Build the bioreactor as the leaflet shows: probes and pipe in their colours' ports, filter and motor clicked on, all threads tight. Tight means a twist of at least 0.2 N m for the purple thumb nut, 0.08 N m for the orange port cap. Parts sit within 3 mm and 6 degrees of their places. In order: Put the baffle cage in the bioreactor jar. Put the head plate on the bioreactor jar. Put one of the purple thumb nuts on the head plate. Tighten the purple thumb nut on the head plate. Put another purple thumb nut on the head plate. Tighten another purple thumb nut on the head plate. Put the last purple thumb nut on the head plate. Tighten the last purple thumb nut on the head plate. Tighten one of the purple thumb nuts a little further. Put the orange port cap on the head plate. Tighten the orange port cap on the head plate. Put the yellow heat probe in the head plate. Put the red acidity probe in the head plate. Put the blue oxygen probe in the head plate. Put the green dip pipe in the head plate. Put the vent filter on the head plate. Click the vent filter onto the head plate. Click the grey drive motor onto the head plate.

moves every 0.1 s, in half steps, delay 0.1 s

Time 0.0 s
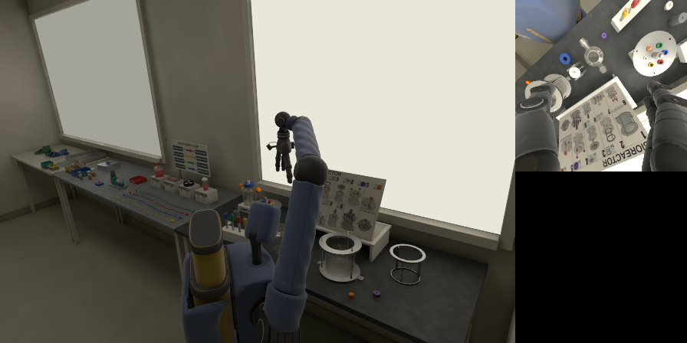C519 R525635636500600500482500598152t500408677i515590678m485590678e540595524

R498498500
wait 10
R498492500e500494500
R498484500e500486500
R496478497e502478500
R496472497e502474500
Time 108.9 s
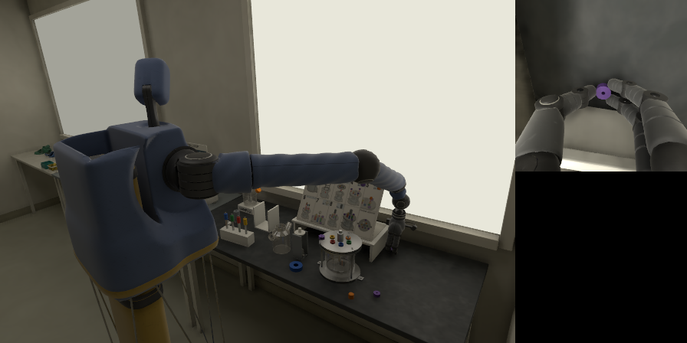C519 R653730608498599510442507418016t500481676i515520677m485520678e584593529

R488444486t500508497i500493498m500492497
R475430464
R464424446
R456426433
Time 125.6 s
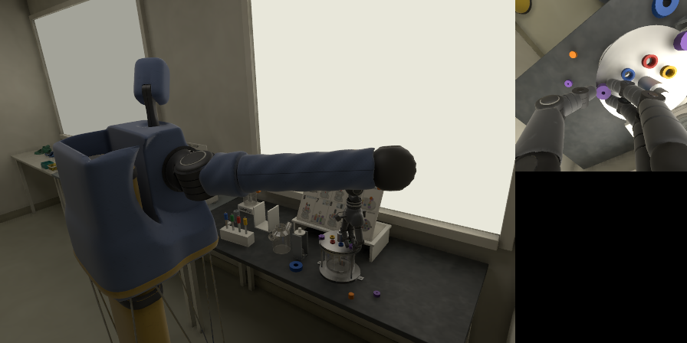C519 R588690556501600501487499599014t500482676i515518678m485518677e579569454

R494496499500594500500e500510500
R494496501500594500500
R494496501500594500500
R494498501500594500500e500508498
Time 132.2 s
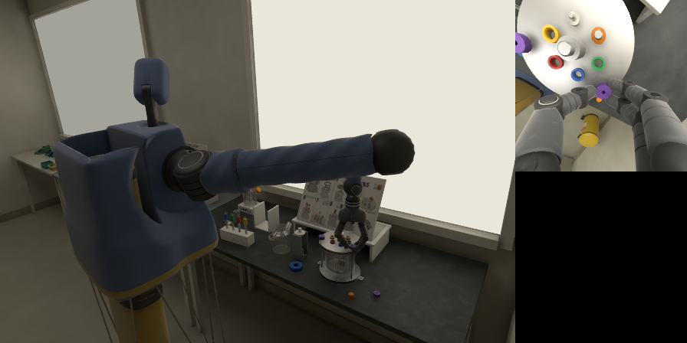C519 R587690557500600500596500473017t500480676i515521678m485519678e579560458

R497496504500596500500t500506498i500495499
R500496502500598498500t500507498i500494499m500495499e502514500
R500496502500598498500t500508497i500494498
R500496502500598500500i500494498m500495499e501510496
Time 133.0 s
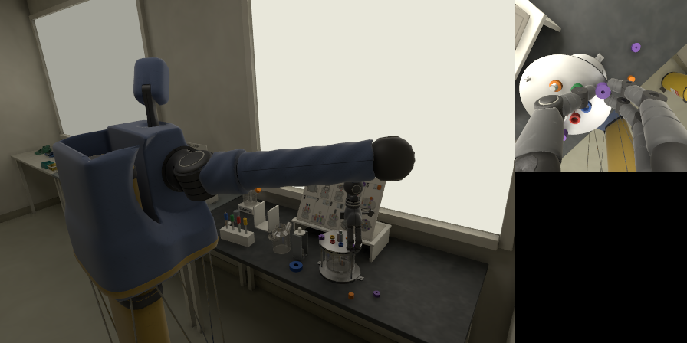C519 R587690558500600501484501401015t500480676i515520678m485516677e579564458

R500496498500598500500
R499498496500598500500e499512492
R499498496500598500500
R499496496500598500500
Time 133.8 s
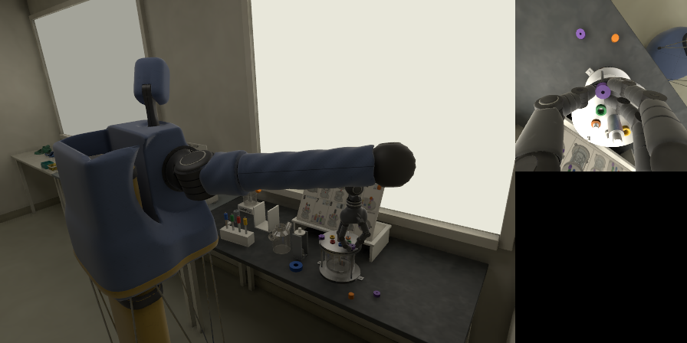C519 R588690558501600500400501505015t500480676i515520678m485516678e579568456

R493496493500598500500
R493498495500596500500e499508494
R493498495500598500500
R491496495498600500500
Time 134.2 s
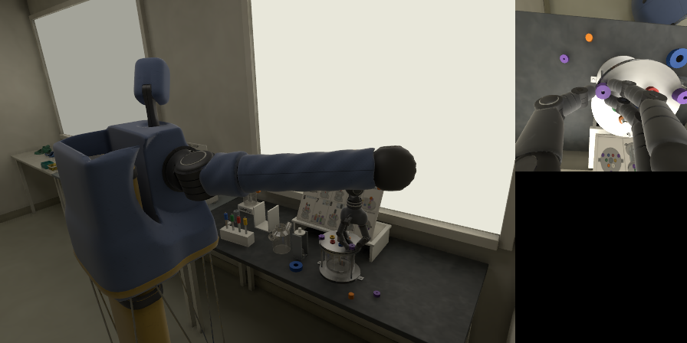C519 R588690557501600501429500570015t500480676i515520678m485517678e579569455

R490498497500598500500e500510500
R492498499500596500500m500493498
R492498499500592500500
R492498499500592500500e500510500
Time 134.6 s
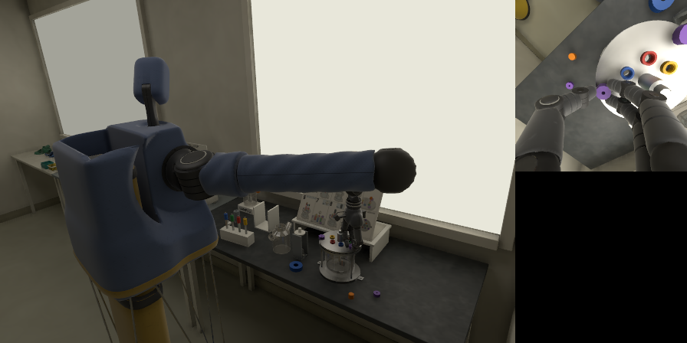C519 R588690556501600500494500600015t500481676i515519677m485518678e579571454

R494498499500594500500e500506500
R494498501500596500500
R494498501500594500500
R494498501500594500500e500508498
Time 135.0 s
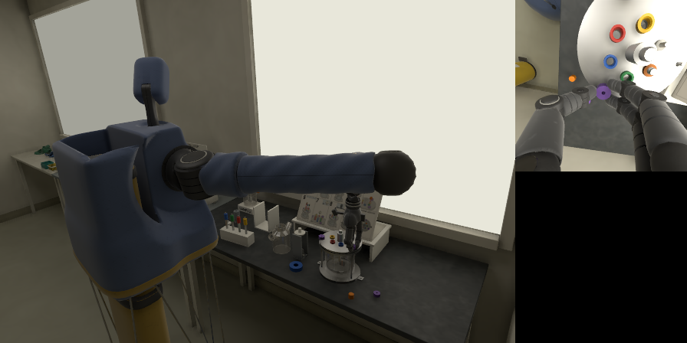C519 R587690556501600500560499580014t500482676i515519677m485518678e579572454

R494498501500594500500
R496498501500588500500
R496498501500558500500
hold
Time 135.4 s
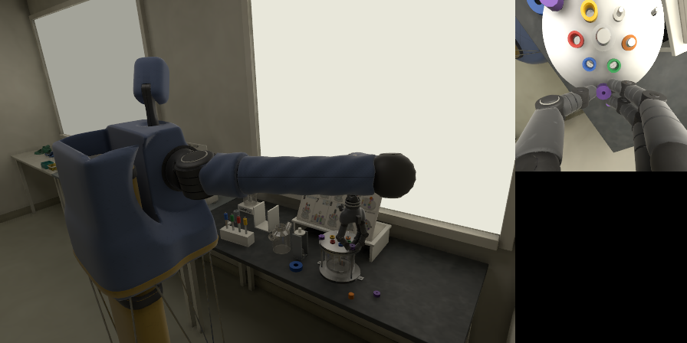C519 R587690557500600500597500525014t500482676i515519677m485518678e579574454

R496498499500504500500
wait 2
R496496499t500506498i500496499m500494498
R496496499500498500500t500502499i500498499m500498499
R496492499500488500500t500499500i500501500m500501500e499494496
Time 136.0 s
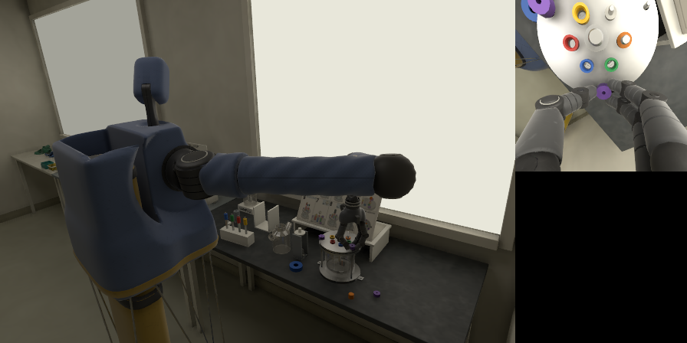C519 R587690557500600500597500524015t500482676i515520678m485518678e579574454

R498490498500474500500t500498500i500502500m500502500e498492498
R498488498500446500500t500497500i500503500m500503500e498494498
R498488498500420500500t500497500e498494498
R498490500500408500500m500502500e499494496
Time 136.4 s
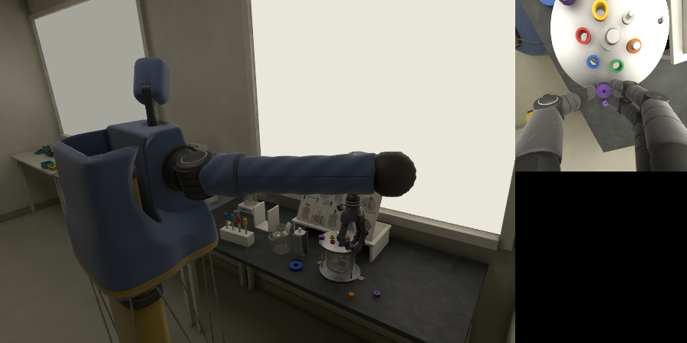C519 R587689556500600500586500551021t500479676i515523678m485521678e579573454

R500492500500406500500t500499500e499496496
R500496500500404500500m500502500e499494496
R500496500500404500500t500499500i500499500
R500496502500406500500
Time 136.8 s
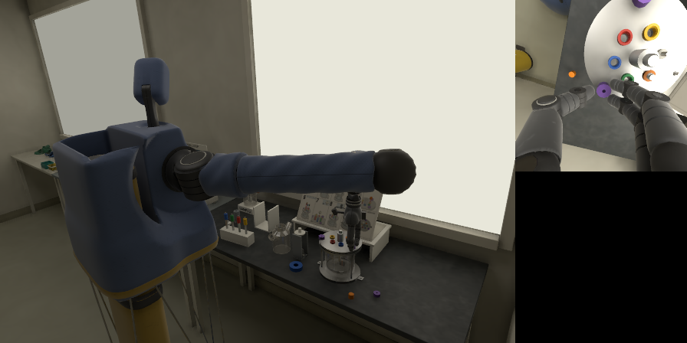C519 R587688556500600500532499595023t500477676i515524678m485523678e579571453

R500496500500404500500t500498501
R498496500500404500500e500494502
R498496502500406500500i500501501
R499496504500404500500i500501500
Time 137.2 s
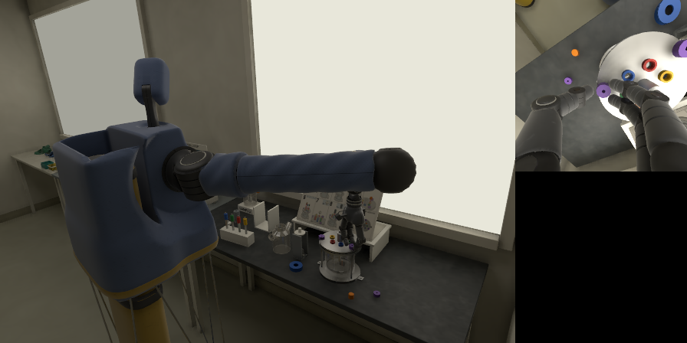C519 R588688556500600501462500593025t500475677i515523678m485524678e579570453

R500498502500404500500e501496506
R498498502500406500500
R498496502500404498500e500492502
R498496502500404498500
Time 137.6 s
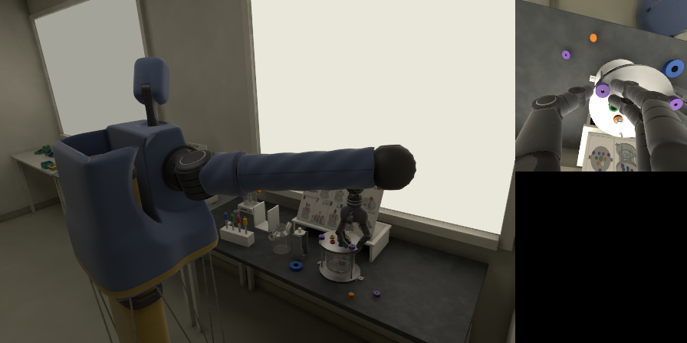C519 R588688557500600500411500545026t500475677i515524678m485524678e579569454

R497496504500406500500
R495496503500404500500e501494508
R495496503500406500500
R495496503500404500500
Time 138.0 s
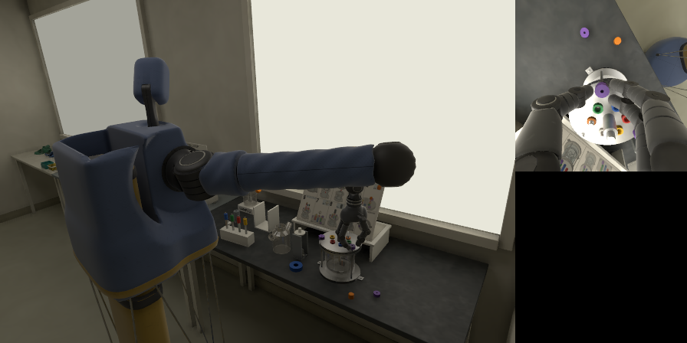C519 R588688557500600501406500467026t500475677i515524678m485524678e579566456

R496498501500406500500e500494502
R496498501500404500500
R496496501500404500500
R496496501500404500500e501492506
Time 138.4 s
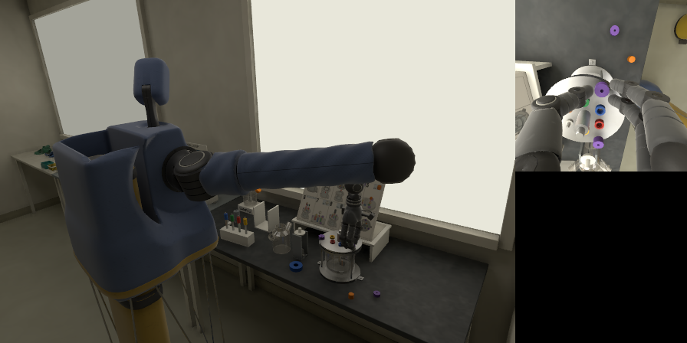C519 R588688558500600500451500413026t500475677i515524678m485524678e579565457

R494496501500406500500
R494496501500404500500
R494498499500406500500e498492498
R494498499500406500500
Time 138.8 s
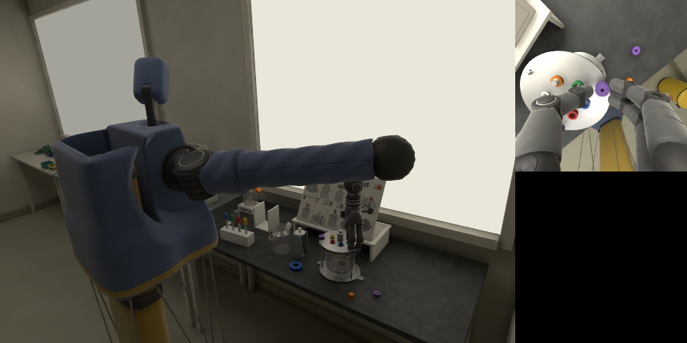C519 R587688558500600500519500402026t500475677i515524678m485524678e579562458

R494498499500406500500
R494500499500404500500e500496500
R496504497500404500500
R496504497500406500500e500496502
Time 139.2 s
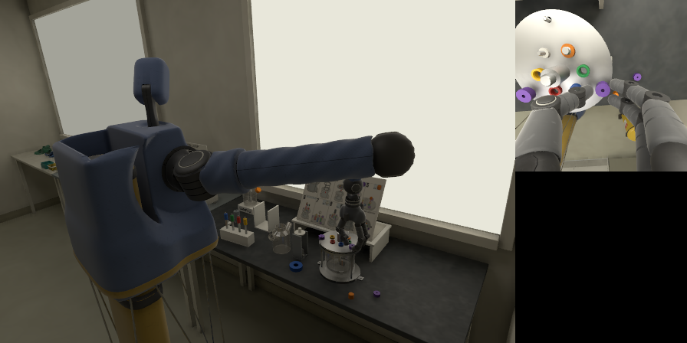C519 R587688558500600500573500432026t500475677i515524678m485524678e579561458

R496504497500406500500
R496500499500426500500
R496500499500464500500
hold
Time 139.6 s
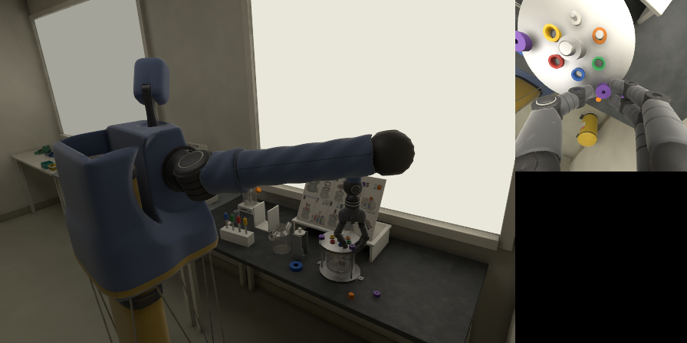C519 R587690557500600500599500484026t500475677i515524678m485524678e579560458

hold
R498496500
hold
Rt500505500i500496500m500495500
Rm500494500
Rt500505500i500496501
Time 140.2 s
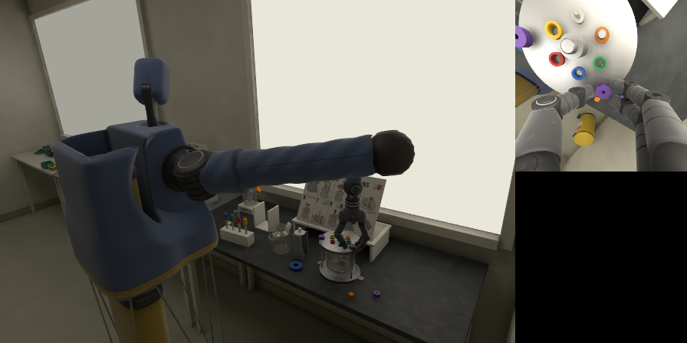C519 R587690557500600500599500485025t500476677i515523678m485523678e579560458

Rt500505500i500501500m500494500
Rt500501499i500499499m500498499
Rt500504498i500496498m500496498
Rt500507497i500493498m500494497
hold
R496496499500506500500
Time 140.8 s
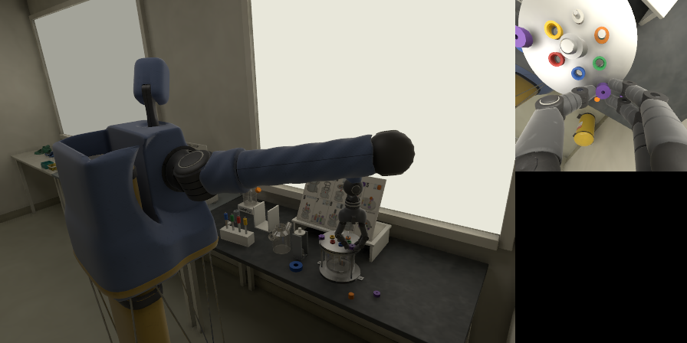C519 R587690557500600500599500485016t500481676i515521678m485518678e579560458

R496496501500540500500e500502500
R496496501500578498500
R497496504500596498500e502510500
R498498502500598500500t500508497i500494498m500494498
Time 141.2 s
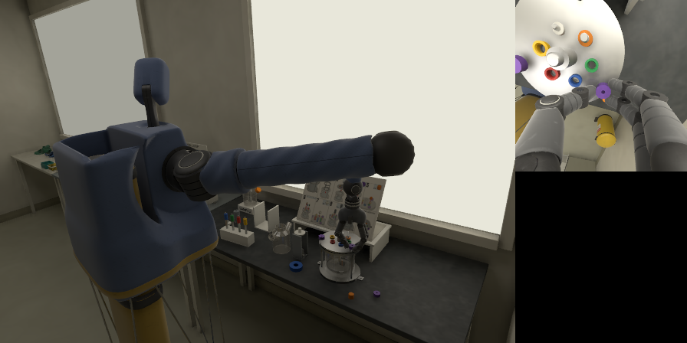C519 R587690557501600500586499449016t500481676i515521678m485518678e579561458

R498498502500598500500t500509497i500493498m500493498
R500496500500598500500i500492498e500514498
R500496500500598498500
R500496500500598498500t500510496i500493498e500512498
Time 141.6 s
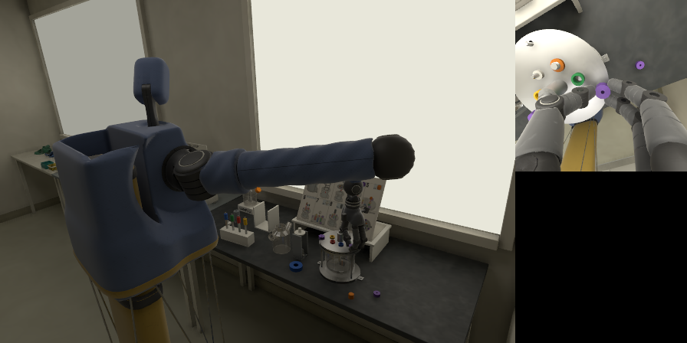C519 R587690558500600500530500405015t500480677i515520678m485517678e579563458

R500498500500600500500m500495498
R500498500500596500500e501510496
R500496498500598498500
R500496498500598498500e499510494
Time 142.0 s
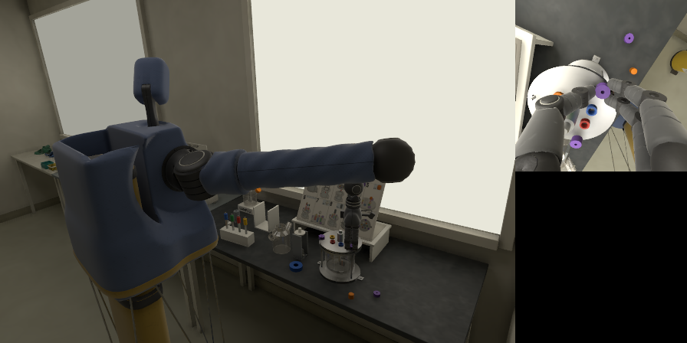C519 R588690558501600500450501413015t500480677i515520678m485517678e579566457

R499498496500598500500
R499498496500598500500e499510492
R499498496500598500500
R497496493500598500500
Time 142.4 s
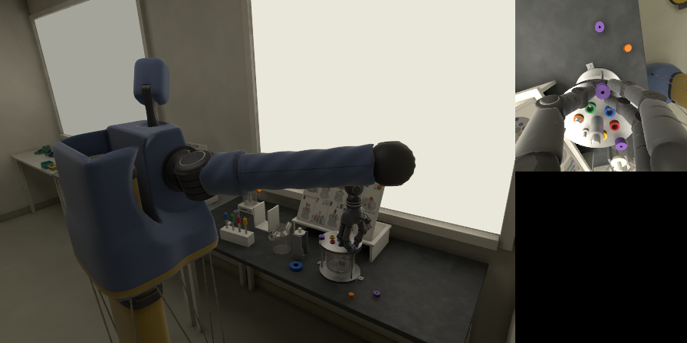C519 R588690558501600501405501469015t500480676i515520678m485517678e579567456

R497496493500598500500e499512496
R497498493498598500500
R495498495498598500500e501508496
R495498495500598500500
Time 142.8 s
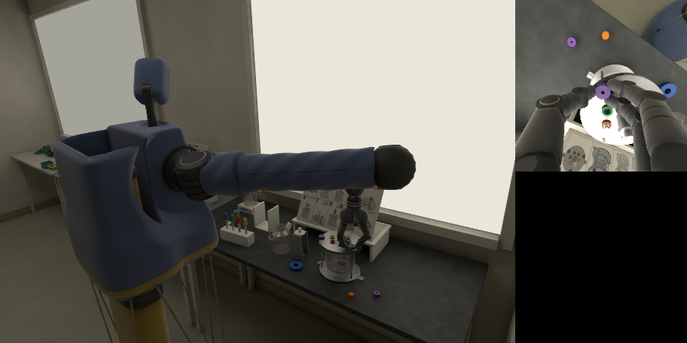C519 R588690557501600500405500532015t500481676i515520678m485517678e579569456

R493498495500596500500e499508494
R493498495500596500500e499508496
R493498495500598500500e499508496
R490496497500596500500e499512496
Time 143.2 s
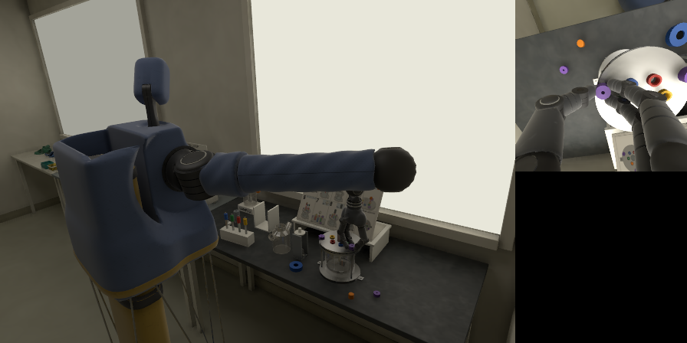C519 R588690557501600501451500587015t500481676i515520678m485517678e579570454

R490498497500594500500e499510496
R490498499500594500500e500510500
R490496499498594500500e502510502
R492498499500594500500e500510500
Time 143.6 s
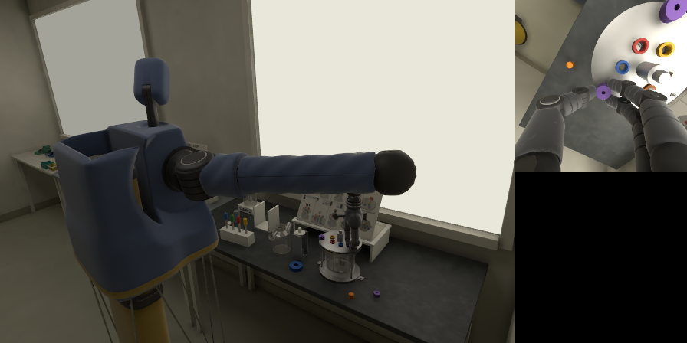C519 R588690556501600501520499598015t500482676i515520678m485518678e579572453

R492498501500592500500e500510498
R492498501500592500500e500510498
R492498501500594500500e500510500
R493496503500594500500e500510498
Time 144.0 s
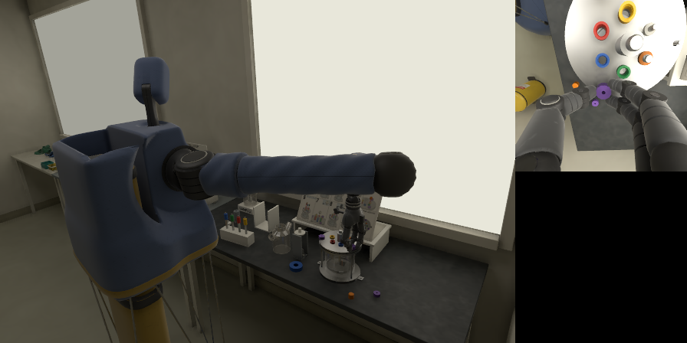C519 R587690556501600500578499562015t500482676i515521678m485518678e579573454

R494498501500576500500
R496498501500540500500
hold
hold
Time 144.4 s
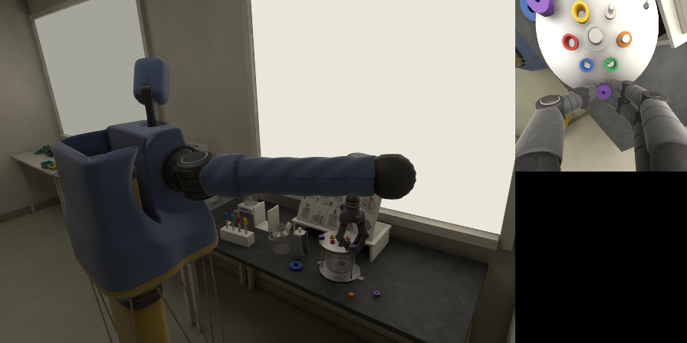C519 R587690557501600500597499523015t500482676i515521678m485518678e579574454

hold
R496496499t500506498i500493498
R496496499500498500500t500502499i500497499m500498499
R496492499500488500500t500499500i500501500m500501500
R496490499500474500500t500498500i500502500m500502500
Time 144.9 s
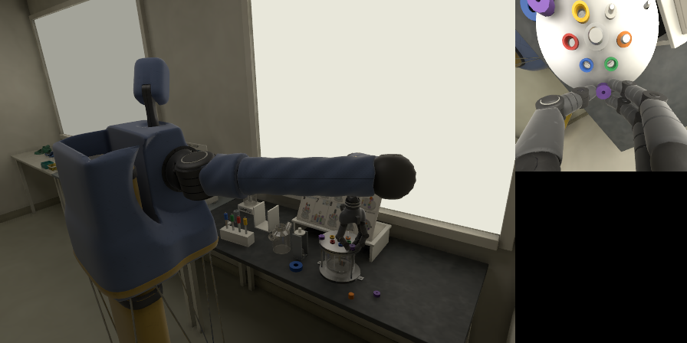C519 R587690557501600500596499527017t500481676i515522678m485518678e579574453

R496488499500446500500t500497500i500503500m500503500e498490498
R498488500500422500500t500497500m500503500
R498490498500410500500
R500494498500406500500i500499500m500502500
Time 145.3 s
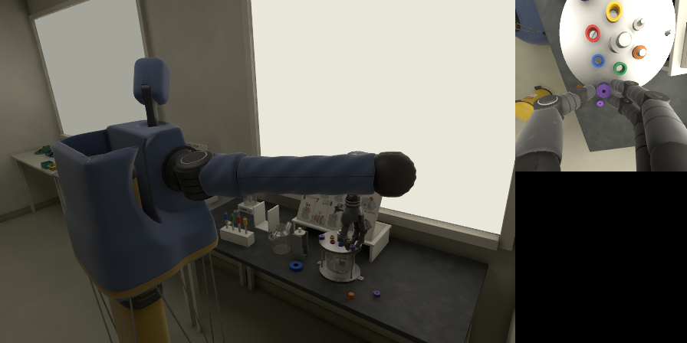C519 R587688556501600501576499565022t500478676i515524678m485522678e579573453

R500494498498406500500i500499500e500492500
R500496500498406500500t500499500
R500496502500404500500t500498500
R498496500500406500500e498494498
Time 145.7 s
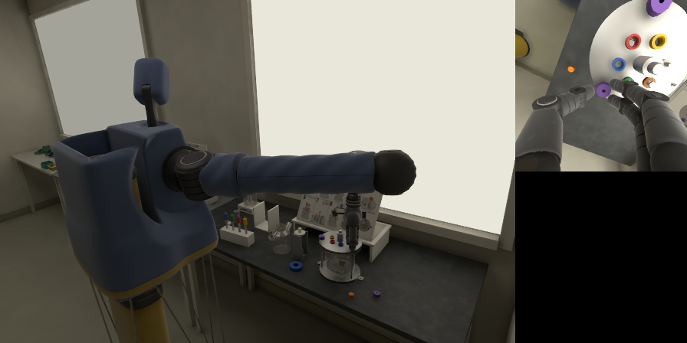C519 R587688556501600500516500599024t500477676i515523678m485523678e579572453

R498496500500406500500
R500496502500406500500
R500498502498404500500e502492502
R498498502500402500500
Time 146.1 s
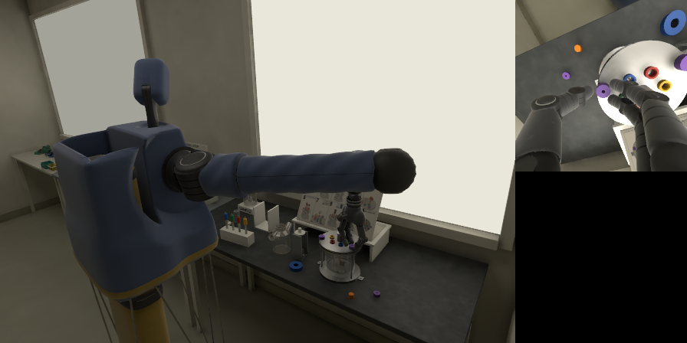C519 R588688556501600501448500585025t500475676i515523678m485523678e579571453

R497496504500402500500
R498496502500402500500e501496506
R497496504500402500500
R497496504500402500500
